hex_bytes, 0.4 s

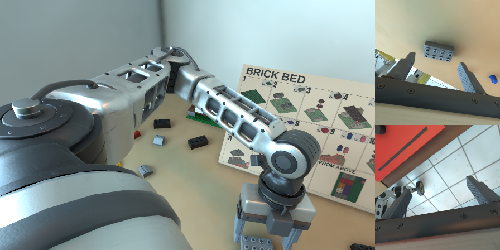R 583 285 -320, 0 100 0, 58 0 -81, 110. L 150 415 134, -4 97 -24, 99 0 -15, 85. Base. Head 54 40. Camera 469, 0 65 76, 100 0 0

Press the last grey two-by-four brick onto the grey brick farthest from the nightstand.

80080080080080080000085F7FF95A800800800393800800800800800
